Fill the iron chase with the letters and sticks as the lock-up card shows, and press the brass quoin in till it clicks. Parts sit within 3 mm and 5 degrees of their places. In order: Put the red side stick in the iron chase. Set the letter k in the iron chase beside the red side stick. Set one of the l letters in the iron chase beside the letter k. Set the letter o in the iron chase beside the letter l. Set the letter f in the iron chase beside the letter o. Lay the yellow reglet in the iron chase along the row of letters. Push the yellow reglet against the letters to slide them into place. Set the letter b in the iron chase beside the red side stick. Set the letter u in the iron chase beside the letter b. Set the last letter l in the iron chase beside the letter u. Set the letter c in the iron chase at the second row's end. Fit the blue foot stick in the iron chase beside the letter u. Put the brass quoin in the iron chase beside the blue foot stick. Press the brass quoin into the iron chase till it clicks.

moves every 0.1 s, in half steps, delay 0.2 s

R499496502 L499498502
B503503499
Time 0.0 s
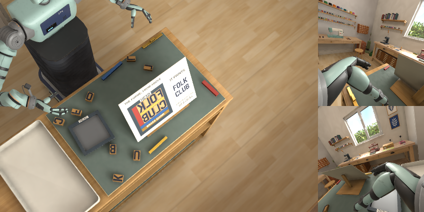C571 R405885387577538550554500416081t513490603i518589604m503590605e307917409 L498886496527554420406498467081t513510603i518411604m503411605e477854595

B509511496
B518522493
R511498504 B526531489
B532538487
B537543485
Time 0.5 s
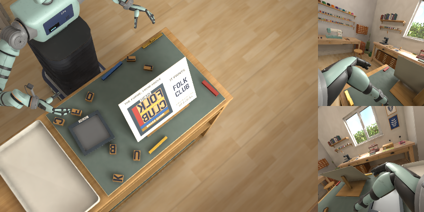C571 R410884387579538549553500415081t513490603i518589604m503590605e312916410 L505885494526554420405499468081t513510603i518411604m503411605e484854594

B539545484
B537545485
L493494502 B534541486
B529534488
B522526491
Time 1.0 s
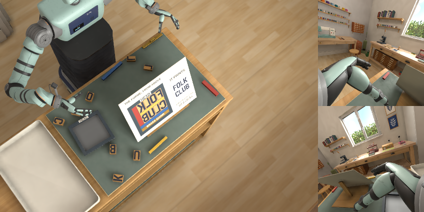C571 R435885386581539544548500412081t513490603i518589604m503590605e336917415 L536887488521554419404498474081t513510603i518411604m503411605e518854589

B513516495
hold
hold
hold
hold
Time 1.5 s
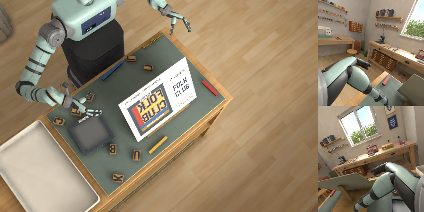C571 R445885386582539543546500411081t513490603i518589604m503590605e348917417 L548886485519554418403498476081t513510603i518411604m503411605e536854586

hold
hold
hold
hold
R510482508503508508500t500501500i500499500m500499500
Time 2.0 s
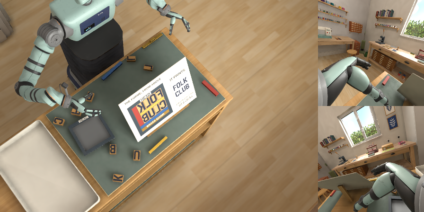C571 R444885385582539543546500411081t513490603i518589604m503590605e348917417 L548886485519554418403498476081t513510603i518411604m503411605e536854586

R529468513506520517500t500506501i500494501m500493500
R548456520509528527500t500511501i500488501m500488500
R559446525516534532500t500508501i500493501m500489500
R563442526519538533500t500506500i500495500m500495500e573372449
R562444524520540531500t500505501i500497500
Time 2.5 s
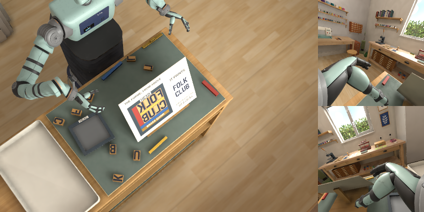C571 R452878388581549533531512406071t513497604i518580605m503581605e351904411 L547886485519554418403498476081t513510603i518411604m503411605e535854586

R564448524523538530500t501522500i500486500m500494500
R565452525528536528500t500503500i500499500m500499500
R567458526531536525500t501517498i500490500m500493499
R570464524534534524500t500490499i500506500m500502500
R572472525537532521500
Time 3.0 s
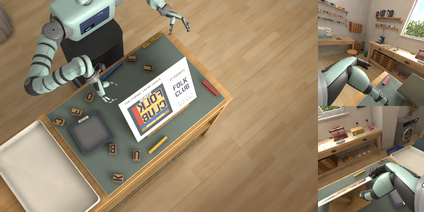C571 R470866394573566519489538408050t513511605i518572606m503575605e376872401 L547886485519554418403498476081t513510603i518411604m503411605e536854586

R572478525537532514500t499488500
R570486524537530510500m500501500
R564492522535528505500
R551496517528522500500
R536498514520514497500
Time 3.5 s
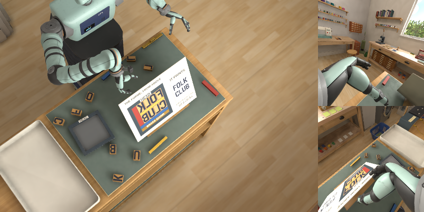C571 R490860400568570522456563436062t513502605i518576606m503577605e405854407 L548886485519554418403498476081t513510603i518411604m503411605e536854586

R514498508511508498500
R499496502
hold
hold
hold
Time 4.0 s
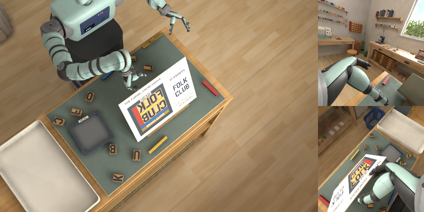C571 R497860402570567524451571449062t513502605i518576606m503577605e415853412 L547886485519554418403498476081t513510603i518411604m503411605e536855586

hold
hold
R496496500
R496494500
hold
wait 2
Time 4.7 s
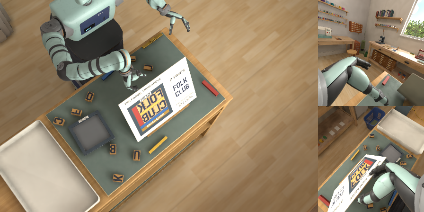C571 R497860402571567524451571449062t513502605i518576606m503577605e415852412 L547886485519554418403498476081t513510603i518411604m503411605e536855586

L499496502500498500500
L511492504494494504500
L531482510484484513500
L556474517474470522500
L575470527464460531500
L593470536452450542500
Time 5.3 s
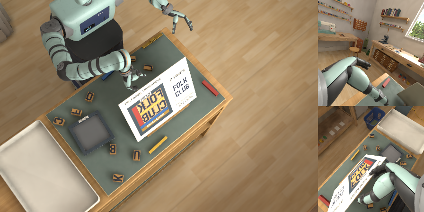C571 R497860402571567524451571449062t513502605i518576606m503577605e415852412 L553884487523549416406488468081t513510603i518411604m503411605e536856587

L605476544442442551500e510540514
L610486548434438561500e516554508
L611500545427434568500e520556497
L605520538424432576500e523556485
L591538520423434584500e528560470
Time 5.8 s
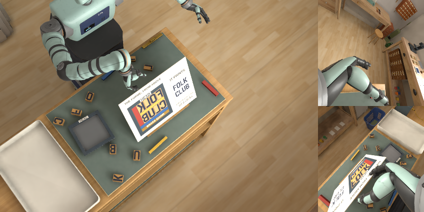C571 R497860402571567524451571449062t513502605i518576606m503577605e415852412 L582878498551521417451428452081t513510603i518411604m503411605e538867592

Re502502501 L573552494427438590500e536562452
L552558464435442593500e540556430
L529556436443448594500
L508546411452454593500
L490530396462460588500e527518397
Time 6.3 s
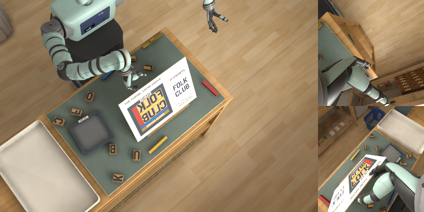C571 R497860402571567524451571449062t513502605i518576606m503577605e415852412 L605892496576530442544411511081t513510603i518411604m503411605e546884582

L474514389471466581500e520498396
L464496392479470571500e512488402
L459482401485476561500e508478407
R495496502 L458474413492480550500e502474415
L461470427495484541500e496478426
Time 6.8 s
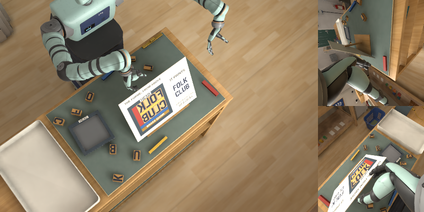C571 R497860402570567524451571449062t513502605i518576606m503577605e415852412 L600899468555569452580472553081t513510603i518411604m503411605e553886555

L468470445497488531500e494478442
L476476463498492521500e494480459
L484484481498496510500
L491490495
hold
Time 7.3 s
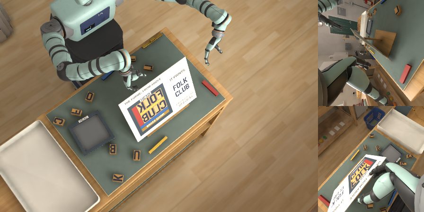C571 R497860402570567524451571449062t513502605i518576606m503577605e415852412 L592894452536582456578499563081t513510603i518411604m503411605e552880538

hold
L497498501500500500500
L496496500
R496496500 L496494500
Re504502501 Le501504492
Re506504502 L495494502e503510493
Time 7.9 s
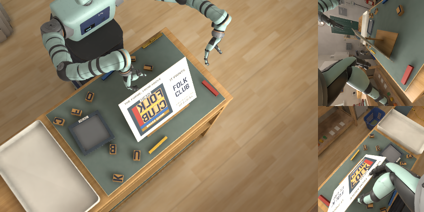C571 R497860402570567524451571449062t513502605i518576606m503577605e415852412 L591893452536582456578500563081t513510603i518411604m503411605e552879537

R496496500e508508501 Le505514491
Re509508504 Le506516489
Re511512504 Le507520488
R495494502e511514504 L497492501e507522488
Re513514505 Le508522486
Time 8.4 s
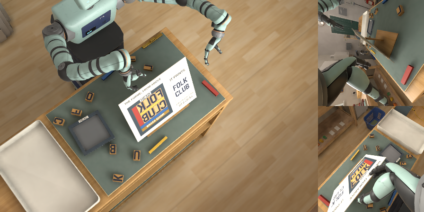C571 R497860402570567524451571449062t513502605i518576606m503577605e416853412 L591893452536582456578500563081t513510603i518411604m503411605e553882537

Re514514508 L495492502e508526486
R497494503e515514510 Le508526484
Re515516510 Le509526482
Re515516510 L496496500e507526481
Re515514512 Le507522481
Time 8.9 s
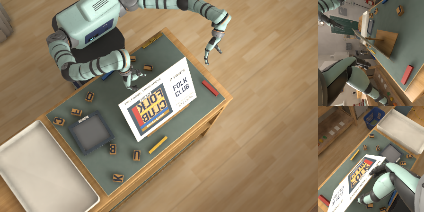C571 R497860402570567525451571449062t513502605i518576606m503577605e419857414 L592893452536582456578500563081t513510603i518411604m503411605e556889535

R496498500e517516513 Le507522481
Re517516513 L496496500e505522481
R497498501e515512512 L496498499e505518482
R497498501e514510509 L497498501e504514484
Re511510506 Le503510486
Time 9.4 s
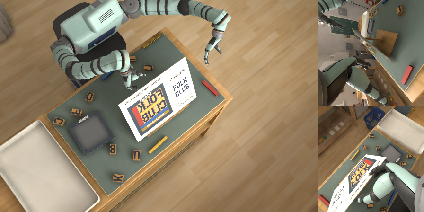C571 R497860402570567524451571449062t513502605i518576606m503577605e422861417 L591893452536582456578500563081t513510603i518411604m503411605e558895532

hold
R496500500
hold
hold
hold
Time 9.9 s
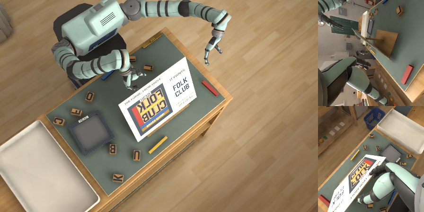C571 R497859402571567524451571449062t513502605i518576606m503577605e423861418 L591893452536582455578500563081t513510603i518411604m503411605e558897530

Lm500502500
Li498500500m500517498
Li496500500m500540486
Li496500500m501548466
Li497500500m502536461
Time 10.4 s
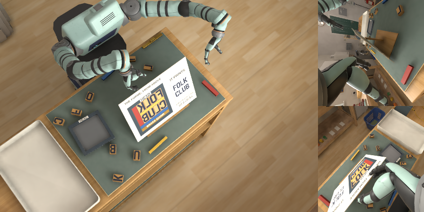C571 R497860402571567524451571449062t513502605i518576606m503577605e423862418 L592893452536582456578500563081t513510603i517411604m503420605e558897530

Lm502516470
hold
hold
R473506498488498498500e469510475 L500522489502500501500t500499500i500501500
R448516497476496495500e428516453 L504548478503500503500t500494501i500506501
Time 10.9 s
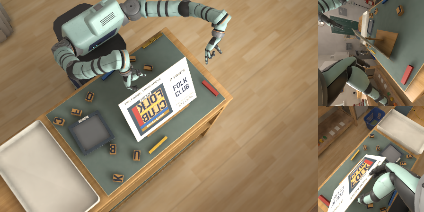C571 R497860402571567524451571449062t513502605i518576606m503577605e423862418 L592893452536582456578500563061t513510603i513411604m505464563e558897530

R421528493469490492500e400528443 L507574466505500504500t500488501i500511501
R404532493463486490500e387542442 L509592459507500505500t500485501i500515501
R398536493459482489500 L512602457509500505500t500487500i500514500
R398536491460478487500 L512602462507498505500t500488500i500513500
R398536491464472488500 L511598466507498505500
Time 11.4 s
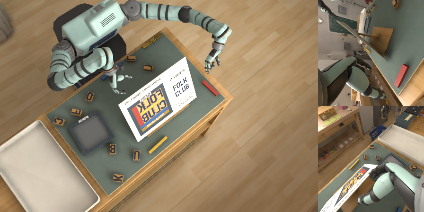C571 R479867400574566511461556427062t513502605i518576606m503577605e401868406 L594912444532585459578500563041t513498605i513424605m506464563e559905526

R399534489467468492500 L510588469505500504500t500485499i500513499m500500499
R398536487470464495500 L505570476504500501500t500499500i500501500
R398536487471462498500 L502550484504498501500t500497500i500502500
R399534489470458499500 L500524494t501490498i501511498
R402532493471456504500 Lt502472492i503528491m500500498
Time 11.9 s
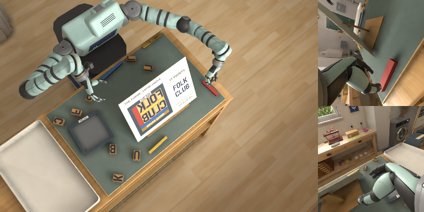C571 R452878397578562512491530405062t513502605i518576606m503577605e365885403 L597937435529589464577500563021t513485604i513438605m506464562e558915516

R408528495473460505500 Lt500496500i500503500m500499500
R417524492474464505500 L499498504t499508502i499489503m500500501
R433518490480472503500 Li498482505
R452514490484480502500
R474508496 Lt500504500
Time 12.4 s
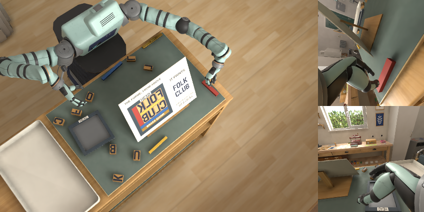C571 R427887395570568522526504404062t513502605i518577606m503577605e331889434 L597939435529589465577500564012t513478604i513443605m506463562e557916515

R491500501497496501500
Li500499500
hold
R499498502
hold
hold
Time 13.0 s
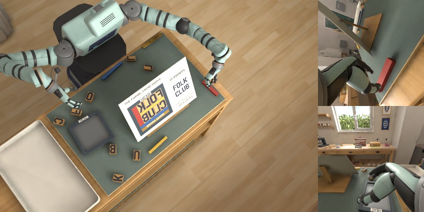C571 R423888394567570523533499406062t513502605i518577606m503577605e327892440 L598939434529589465577500564021t513484604i513437606m506464562e557916514

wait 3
R500498504 L496494505
hold
L499496504
hold
hold
L495508496500496500500e498502499
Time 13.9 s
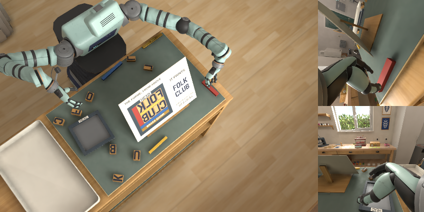C571 R423889394567570523533499406062t513502605i518577606m503577605e327891440 L598939435529589465577500564021t513484604i513437606m506464562e557916515

L492520493500492500500e500510504
Re502502488 L493526495498494499500e502516505
L494526498498496499500
L496522499
L497518501500498500500t500497500i500504500
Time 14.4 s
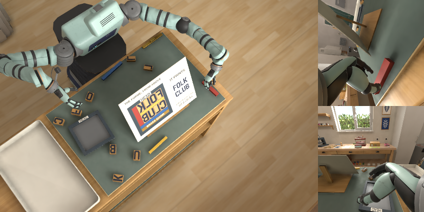C571 R423889394567570523533499406062t513502605i518577606m503577605e327892440 L597944433531589466574500567021t513484604i513437606m506464562e558918517

L497510501t500495500i500506500
L499504504i500506500
L499500504t500496500i500506500
Lt500496500i500505499
hold
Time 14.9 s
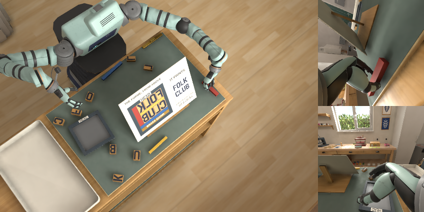C571 R423889394567570523533499406062t513502605i518577606m503577605e327892440 L596948433531589467573500568014t513479604i513443606m506464562e558921518

Lt500498500
L497492501t500495499i501507499m500500499
L497472503t501489497i502513497m500500497
L498450506t501484495i502516495
L492434516500496500500m500500497
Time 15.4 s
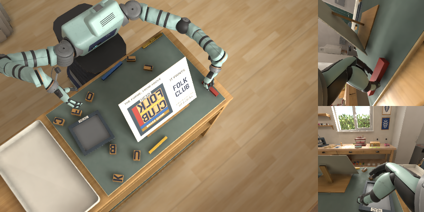C571 R423889394567570523533499406062t513502605i518577606m503577605e327892440 L596947433531589467573500568010t513478605i513447605m506464562e558921518

L485430533500492500500t501484495i503516494m500500497
L473438560499482502500
L456448586499474502500m500500497
L441452593500470500500
L430452587499468502500e489454620
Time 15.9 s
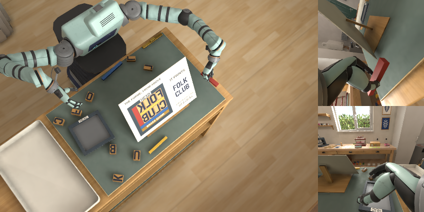C571 R423889394567570523533499406062t513502605i518577606m503577605e327892440 L592931442535589470566500575008t513476604i514448605m506464558e560914528

L418456576501466503500m500500497
R498498499 L407460563501464503500
L397466544500460504500
L389474526500460504500
L385482505501462503500t502484495m500499499
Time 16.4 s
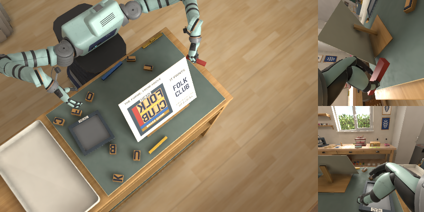C571 R423888395567570523533499406062t513502605i518577606m503577605e327892439 L571919463543589483537500593008t513476604i514448605m506464554e557902559

L385490488499464502500
L392494474499466502500
L403496467499472502500
L423498471500480500500
R499496504500500500500 L444498479500486500500
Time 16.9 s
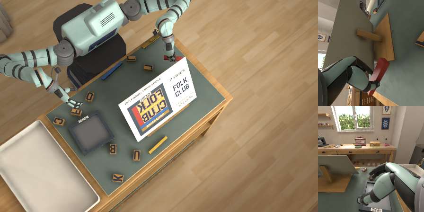C571 R423889394567570523533499406062t513502605i518577606m503577605e327892439 L540916462545589499503500600009t513476604i514448605m506463553e557896550

L470496489499492502500
hold
hold
hold
hold
